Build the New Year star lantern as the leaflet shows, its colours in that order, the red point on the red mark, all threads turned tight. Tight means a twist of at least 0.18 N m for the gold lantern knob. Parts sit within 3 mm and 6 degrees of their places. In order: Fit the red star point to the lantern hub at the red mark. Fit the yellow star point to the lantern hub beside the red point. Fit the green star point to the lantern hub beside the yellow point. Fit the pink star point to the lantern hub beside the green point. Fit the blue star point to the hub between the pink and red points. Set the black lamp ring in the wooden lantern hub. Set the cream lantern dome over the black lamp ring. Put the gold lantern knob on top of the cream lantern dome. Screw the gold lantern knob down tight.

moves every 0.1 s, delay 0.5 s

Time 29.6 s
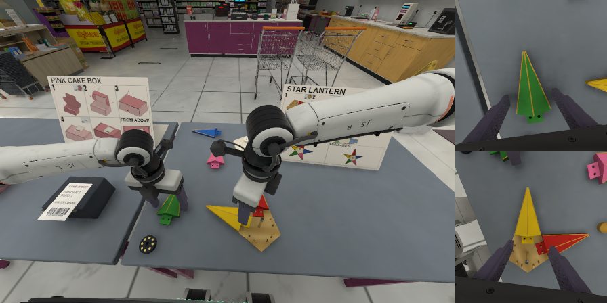C546 R518603295499600500552500585074e588519292 L453623305500600500599500488089e383549279

R561501491500522499500e541514439
R561501490500521499500e533518436
R560500490499520499500e526521435
R557501491499520499500
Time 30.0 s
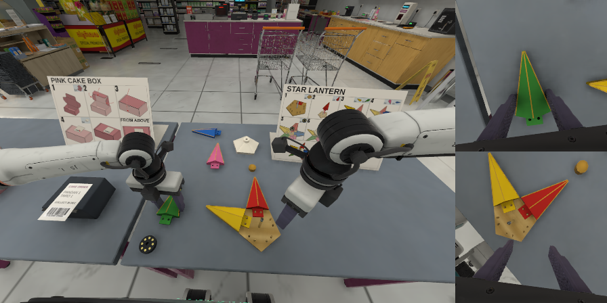C546 R545603290499600500576500565074e614520275 L454624305500600500599500489062e383550279

R547501493499517498500
R535501495499511498500
R521501497500506499500 L499495500
R509501498500503499500 L500486500
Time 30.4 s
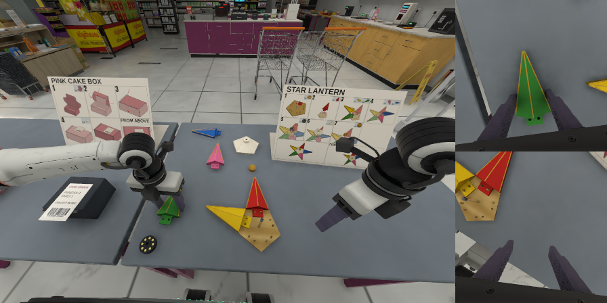C546 R572603286499600500593501537074e633527248 L454624305500600500599500489062e383550279

L500476500
L500467501
L500467500
L500475499
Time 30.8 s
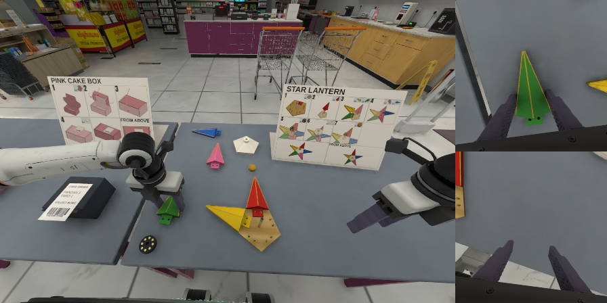C546 R589603283499600500599501516074e638536226 L453624305500600500599500489062e383550279

L500485500
hold
L500499500
hold
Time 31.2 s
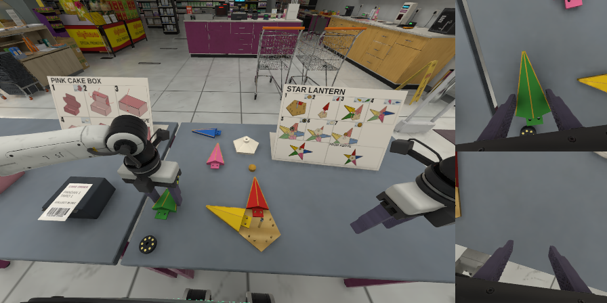C546 R591603283500600500599500514074e638537225 L454612305500600500599500489062e383546279

hold
L503493498500496500500e501494502
L508488496500490500500
L516491492500480500500
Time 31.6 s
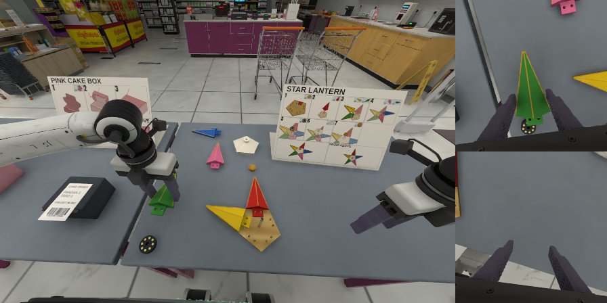C546 R591603283500600500599500514074e638536225 L453607305500600500599500489062e383543280

L523497487500470500500
L528500484500465500500
L530500483500462499500
L531500483500460499500
L531500483500460499500e529498519
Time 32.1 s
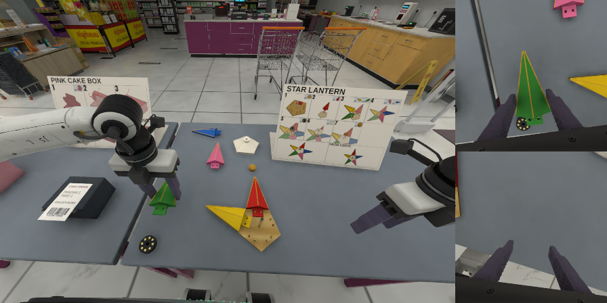C546 R591603283500600500599500514074e638536225 L456603304500600500600500500062e384541281

L530500482500460500500
L530500483500460499500
L531500483500460499500
L531500483499460499500
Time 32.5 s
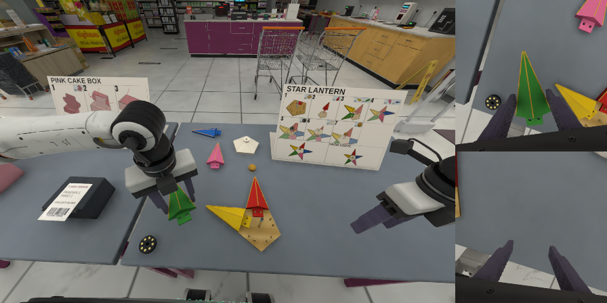C546 R591603283500600500599500514074e638536225 L468603296500600500585500553062e392541289

L530500483499460499500
L530500482500460500500
L530500482500460500500
L531501483500460499500
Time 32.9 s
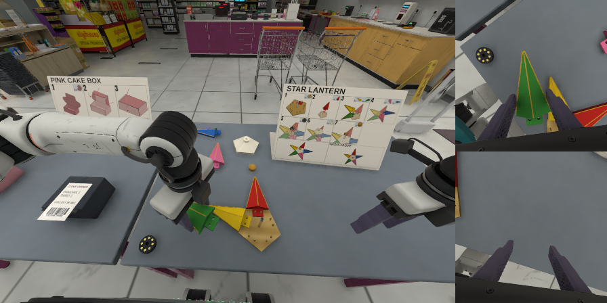C546 R591603283500600500599500514074e638536225 L482603289500600501539500592062e406541297

L530503483500460499500
L528506484500463500500
L521520488500472500500
L513534493500482499500
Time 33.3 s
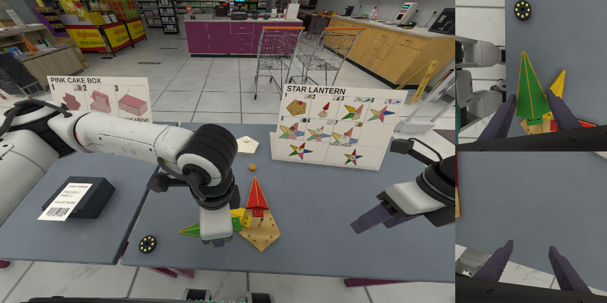C546 R591603283500600500599500514074e638536225 L494603282500600500487500599062e422542303

L506533496500492499500
L502525499
L500513500
hold
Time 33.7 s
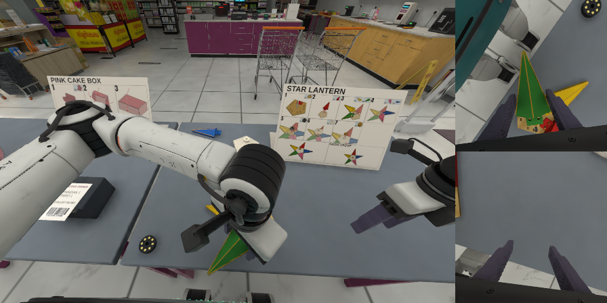C546 R591603283500600500599500514074e638536225 L508605274499600500430500571062e439543305

hold
L500500500
hold
L500502500
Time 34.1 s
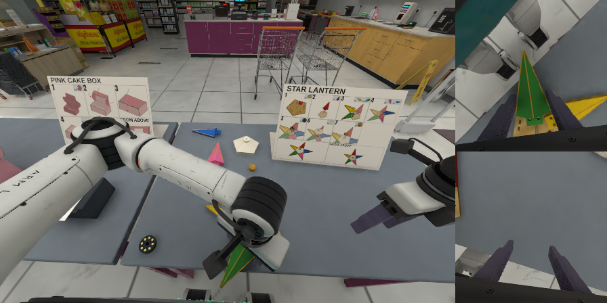C546 R591603283500600500599500514074e638536225 L511618272500600500422500563062e442550304

L500504500
L500505500
L499505500
L499505500
L500505500
L500505500
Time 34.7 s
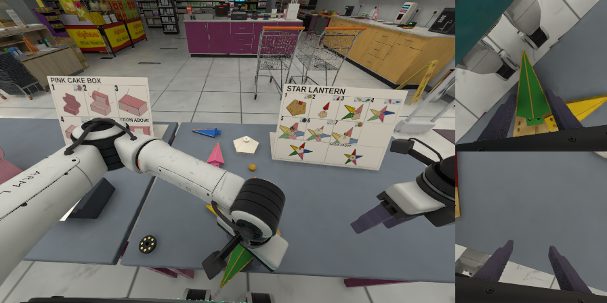C546 R591603283500600500599500514074e638536225 L511619272500600500422500563062e442551303

L500504500
L500504500
L500505500
hold
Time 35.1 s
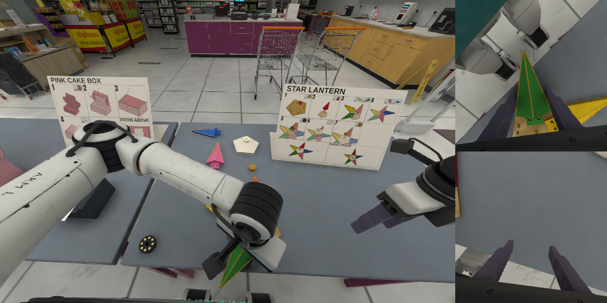C546 R591603283500600500599500514074e638536225 L510621272500600500422500563062e442552303

hold
L500500500500500500512
hold
hold
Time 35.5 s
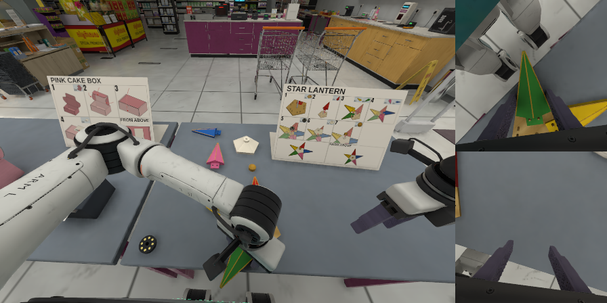C546 R591603283500600500599500514074e638536225 L510623272500600500422500563062e442553303

hold
hold
hold
L500498500
L500487500
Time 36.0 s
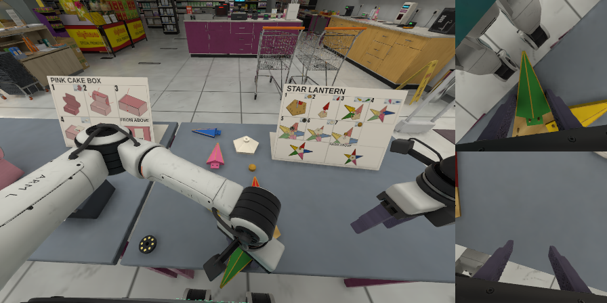C546 R591603283500600500599500514074e638536225 L510624272500600500422500563062e442554303

L500473501
L499459507500499500500
L496453515500497500503
L491467533500493500500
L486485550500489501506
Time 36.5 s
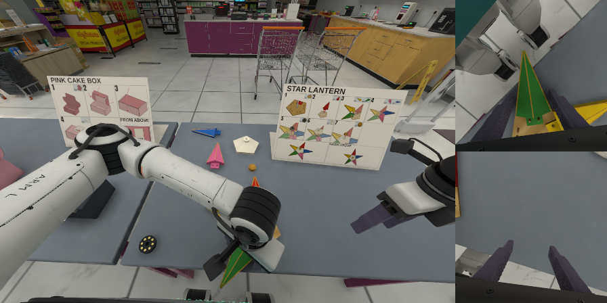C546 R591603283500600500599500514074e638536225 L510624272500600500422500563074e442553303

L484496558500487501500
L485501560500487500508
L484502560500488500500
L484502560501488500500
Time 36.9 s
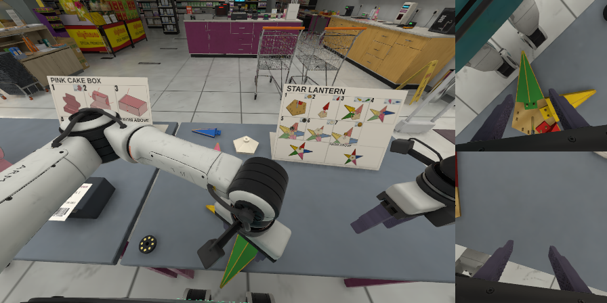C546 R591603283500600500599500514074e638536225 L510607276501600500421500561074e440545304

L484502560501487500500
L485502559501487500505
L485502560501487500500
L485503560502488500500
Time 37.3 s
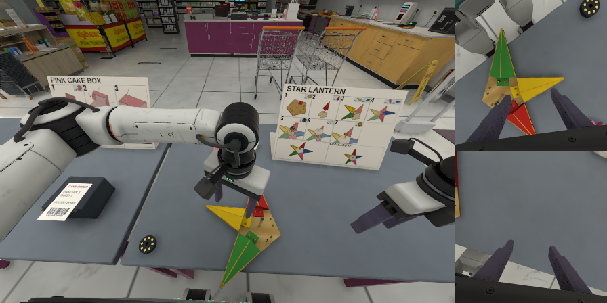C546 R591603283500600500599500514074e638536225 L503604300500600500411500546082e429542304

L485503557502488500500
L486502553501489500503
L490501542501491501500
L494501528502494501500
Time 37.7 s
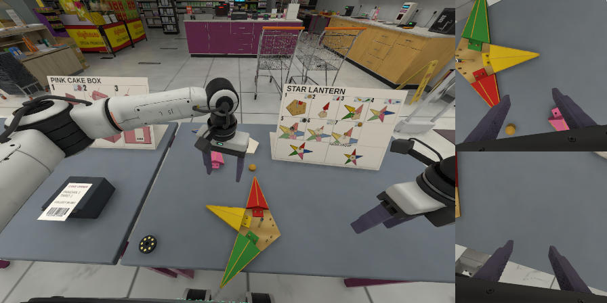C546 R591603283500600500599500514074e638536225 L496604326500600499404500528087e425542303

L497501514
hold
L501500500501500500500
L501500500
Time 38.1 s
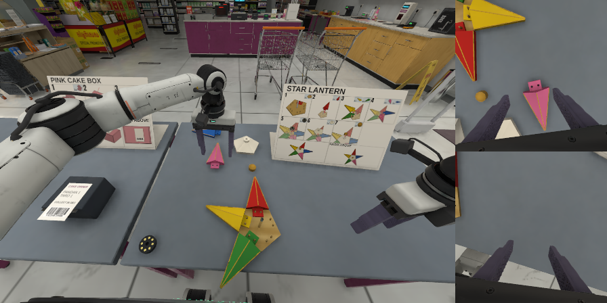C546 R591603283500600500599500514074e638536225 L489605351501600499400501510090e431541304

L500502500
L500512500
L501524500
L501531500
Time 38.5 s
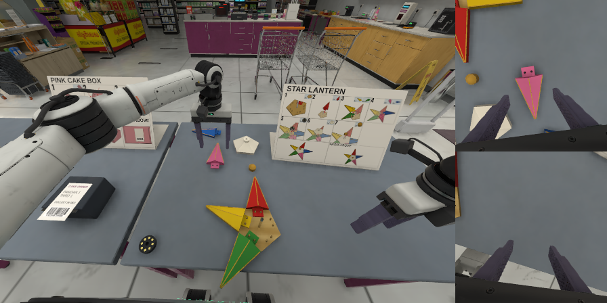C546 R591603283500600500599500514074e638536225 L487605359500600500400500504090e435540305

L501532500
L500528500
L500521500
L500510500
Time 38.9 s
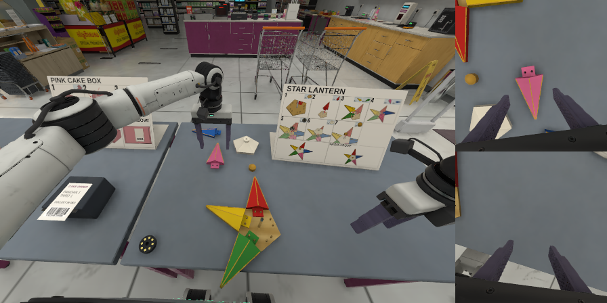C546 R591603283500600500599500514074e638536225 L487608359500600500400500504090e435541305

L500503500
hold
L500500500500500500467
hold
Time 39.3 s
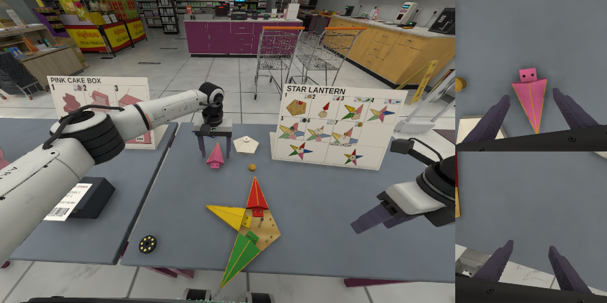C546 R591603283500600500599500514074e638536225 L488621358500600500400500504090e436548304

hold
hold
hold
hold
L500498500
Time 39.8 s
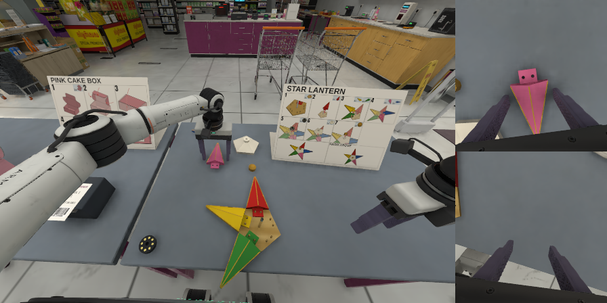C546 R591603283500600500599500514074e638536225 L488624358500600500400500504090e437549304

L500488500
L500476500
L500465500
L500459500
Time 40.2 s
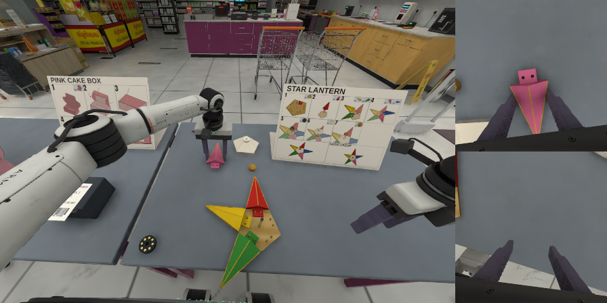C546 R591603283500600500599500514074e638536225 L488624358500600500400500504061e437549304

L500465499
L500476499
L500488500
hold
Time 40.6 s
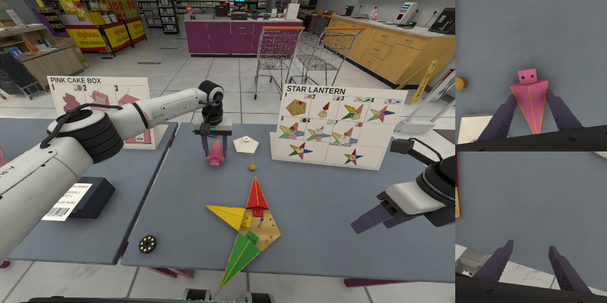C546 R591603283500600500599500514074e638536225 L488616358500600501400500504061e436547304

L500500500
hold
L501500498500501500500
L506500491500503500500
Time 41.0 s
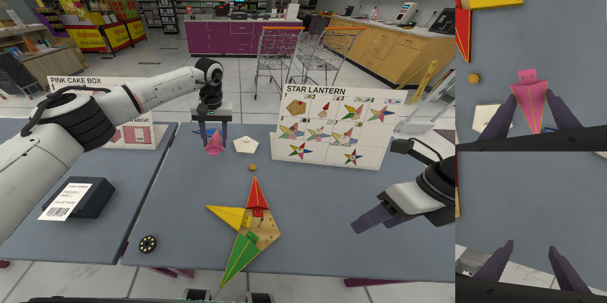C546 R591603283500600500599500514074e638536225 L488603358500600500400500504061e435539305

L511501483500506500500
L512501481500507500500
L511500483499506500500
L507500490
hold
